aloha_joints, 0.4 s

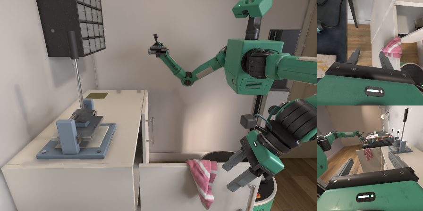R joints 51 15 -16 93 -70 83 -43, 596 -47 1158, -17 98 -7, 98 17 1, 110. L joints 82 118 -91 89 -63 54 -42, 331 804 948, 57 -4 -82, -6 -100 1, 60. Torso joints 585. Camera 480 1196 1296, 9 -92 -38, -100 -10 0
[1.428, 2.063, -1.581, 1.550, -1.093, 0.949, -0.734, 0.55, 0.887, 0.270, -0.278, 1.623, -1.219, 1.457, -0.747, 1.00, 0.585]

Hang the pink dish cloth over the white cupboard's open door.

done
